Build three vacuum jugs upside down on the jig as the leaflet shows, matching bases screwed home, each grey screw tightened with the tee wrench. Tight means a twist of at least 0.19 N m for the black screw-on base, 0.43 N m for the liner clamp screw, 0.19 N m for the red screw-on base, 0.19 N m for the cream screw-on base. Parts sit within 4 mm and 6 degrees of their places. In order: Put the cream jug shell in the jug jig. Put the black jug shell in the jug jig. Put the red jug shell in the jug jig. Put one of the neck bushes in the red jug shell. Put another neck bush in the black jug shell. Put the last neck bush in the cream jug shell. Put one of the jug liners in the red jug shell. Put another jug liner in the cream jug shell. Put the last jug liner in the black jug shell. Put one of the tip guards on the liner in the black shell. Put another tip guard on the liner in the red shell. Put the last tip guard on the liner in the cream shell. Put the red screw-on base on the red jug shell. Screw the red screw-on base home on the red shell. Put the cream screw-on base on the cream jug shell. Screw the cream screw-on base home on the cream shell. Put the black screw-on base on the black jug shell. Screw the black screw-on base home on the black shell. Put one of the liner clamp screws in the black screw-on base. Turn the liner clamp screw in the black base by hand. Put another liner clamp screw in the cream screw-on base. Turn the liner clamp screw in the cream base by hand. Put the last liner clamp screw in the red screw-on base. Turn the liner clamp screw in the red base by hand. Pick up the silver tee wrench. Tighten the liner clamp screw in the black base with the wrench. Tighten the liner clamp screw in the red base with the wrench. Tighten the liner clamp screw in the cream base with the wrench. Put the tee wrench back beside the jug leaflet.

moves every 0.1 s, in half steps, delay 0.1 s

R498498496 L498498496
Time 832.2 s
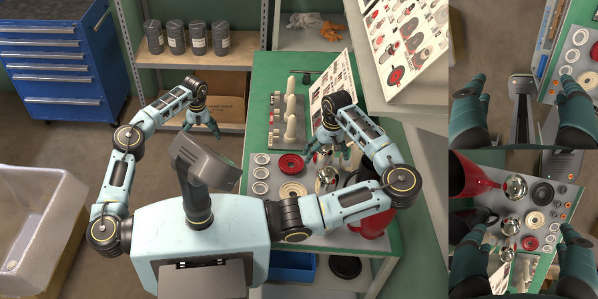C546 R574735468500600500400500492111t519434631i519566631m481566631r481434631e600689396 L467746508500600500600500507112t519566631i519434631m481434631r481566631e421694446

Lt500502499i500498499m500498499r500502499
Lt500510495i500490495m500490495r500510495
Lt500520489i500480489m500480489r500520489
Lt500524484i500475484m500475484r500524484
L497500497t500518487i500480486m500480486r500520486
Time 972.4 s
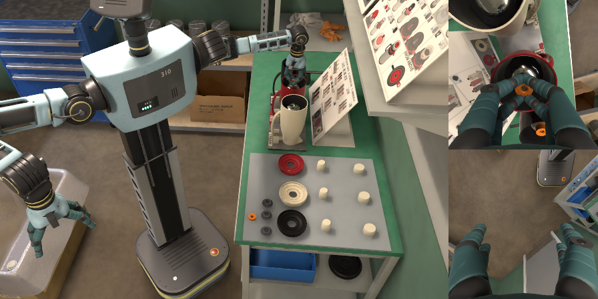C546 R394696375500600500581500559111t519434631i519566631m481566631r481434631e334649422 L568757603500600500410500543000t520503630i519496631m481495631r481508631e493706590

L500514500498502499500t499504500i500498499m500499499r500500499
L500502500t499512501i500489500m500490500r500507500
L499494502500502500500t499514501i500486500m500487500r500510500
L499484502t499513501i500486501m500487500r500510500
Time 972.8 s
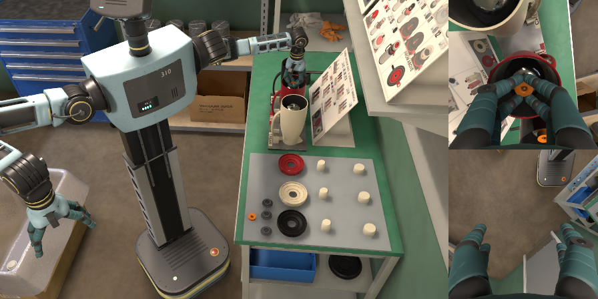C546 R394696375500600500581500559111t519434631i519566631m481566631r481434631e334649422 L568760603500600500410500544004t519510631i519491630m481490631r481512631e492707589

L499472502m500492500
L500462500t500502500i500497500m500497500r500502500
L498454499
L498460499t500499500i500501500m500501500
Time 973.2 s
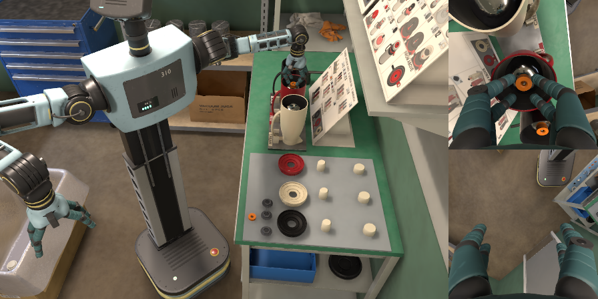C546 R394696375500600500581500559111t519434631i519566631m481566631r481434631e334649422 L568755603500600500410500544023t519520631i519480631m481480631r481519631e492706590

L497474500
hold
hold
hold
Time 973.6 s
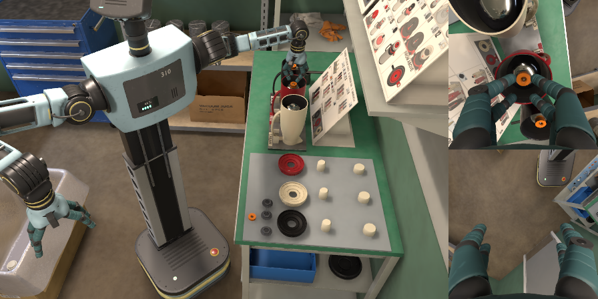C546 R394696375500600500581500559111t519434631i519566631m481566631r481434631e334649422 L568751603500600500410500544022t519519631i519481631m481481631r481519631e493704591

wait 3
L498498499
hold
hold
L500500500
hold
hold
L494492485500504500500
L485486464500510500500
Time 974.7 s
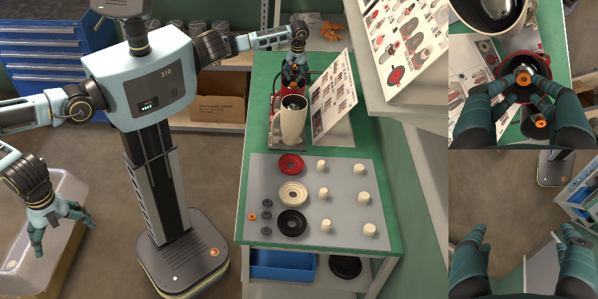C546 R394696375500600500581500559111t519434631i519566631m481566631r481434631e334649422 L568751602500600500410500544022t519519631i519481631m481481631r481519631e493704591

L472476427500520500500
L457472395500528500500
L447478366500534500500
L442488351497540500500
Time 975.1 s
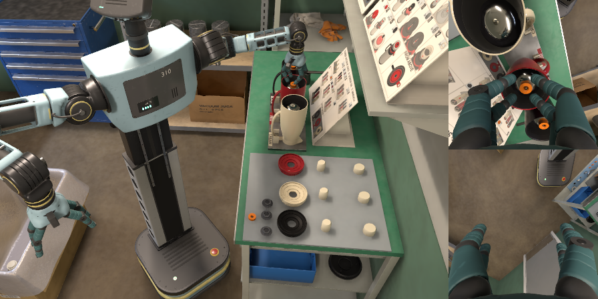C546 R394696375500600500581500559111t519434631i519566631m481566631r481434631e334649422 L564748593500600501414500552022t519519631i519481631m481481631r481519631e489706591

L440496344497542500500
L438502343496542502500
L438508343497542503500
L438516343497542503500
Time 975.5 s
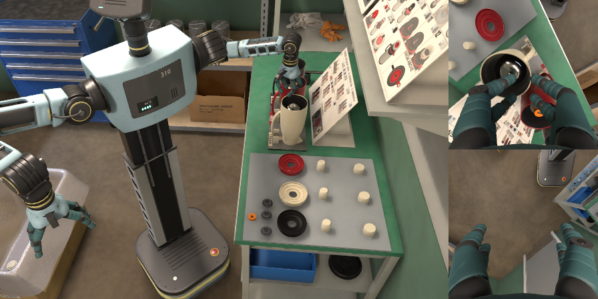C546 R393696375500600500581500559111t519434631i519566631m481566631r481434631e334649422 L555747569501600501428500569022t519519631i519481631m481481631r481519631e483709589

L440536347497542503500e515510491
L443556352496540502500e523512491
L445572359496538502500
L446580362496536502500
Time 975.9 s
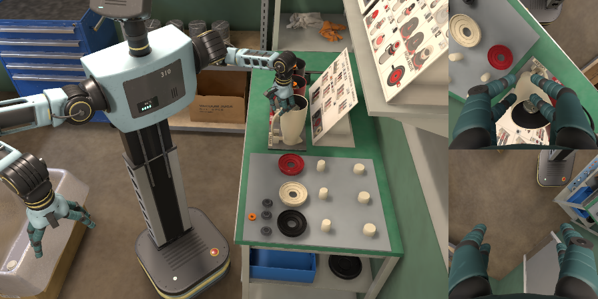C546 R393696375500600500581500559111t519434631i519566631m481566631r481434631e334649422 L546752544501600501446499584022t519519631i519481631m481481631r481519631e485710588

L446584362497536500500
L446586365497538500500
L446586365497538500500
L446586365497538500500
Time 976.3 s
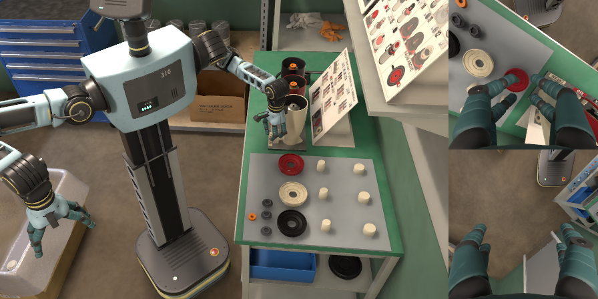C546 R393696375500600500581500559111t519434631i519566631m481566631r481434631e334649422 L537765522500600501463499593022t519519631i519481631m481481631r481519631e493715583

L446586365497536500500
L447586366497536500500
L447586366497536500500
L447586366497538500500
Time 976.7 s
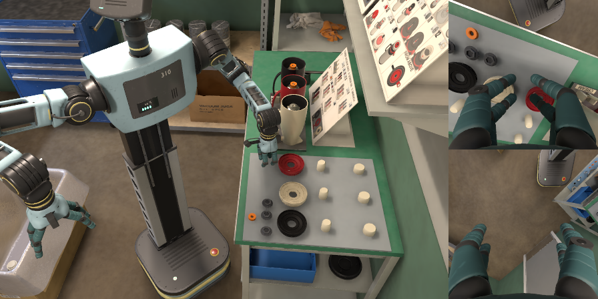C546 R394696375500600500581500559111t519434631i519566631m481566631r481434631e334649422 L529779500500600501483499598022t519519631i519481631m481481631r481519631e502723571

L446586365497538500500
L447584366497538500500
L451576377497534500500
L459566393497530500500
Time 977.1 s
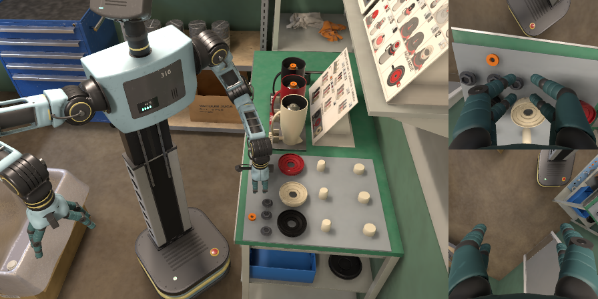C546 R394696374500600500581500559111t519434631i519566631m481566631r481434631e334649422 L520793478500600501503499600022t519519631i519481631m481481631r481519631e504731552

L468550419496522499500
L478534445497516500500
L487518471
L495508488
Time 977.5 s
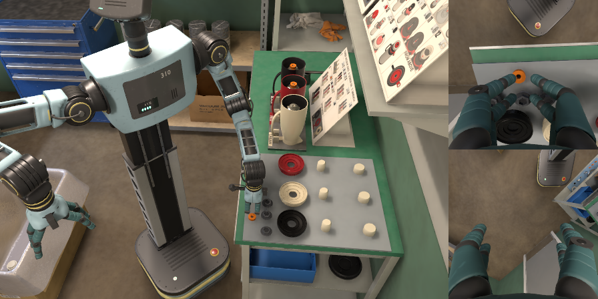C546 R393696374500600500581499559111t519434631i519566631m481566631r481434631e334649422 L515803463500600501517499599022t519519631i519481631m481481631r481519631e503735538

hold
hold
hold
hold
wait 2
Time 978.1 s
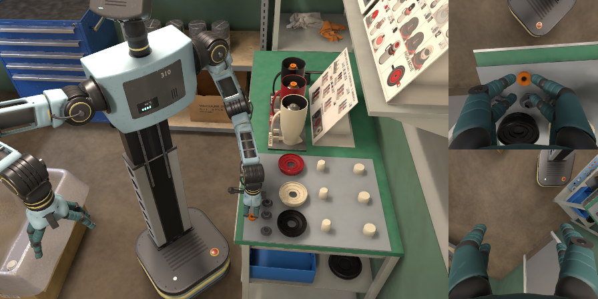C546 R393696374500600501581499559111t519434631i519566631m481566631r481434631e334649422 L514804461500600500518500598022t519519631i519481631m481481631r481519631e502735536

L501500506
hold
hold
hold
hold
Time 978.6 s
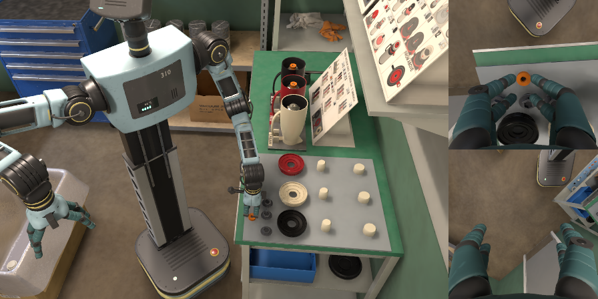C546 R393696374500600501581499559111t519434631i519566631m481566631r481434631e334649422 L514804462500600500518500598022t519519631i519481631m481481631r481519631e502735536

L500510503
L500520503498498499500
L500534503
L500540503498496499500
L500538503
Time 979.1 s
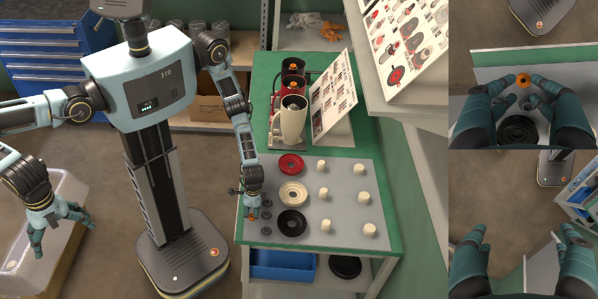C546 R393696374500600501581499559111t519434631i519566631m481566631r481434631e334649422 L514807462500600500518500598022t519519631i519481631m481481631r481519631e502735536

L500530503t500495500i500505500m500505500r500496500
L500518503500500500500
L500510503500502500500t500494500i500505500m500505500r500496500
L500504503500504500500t500494500i500505500m500505500r500496500
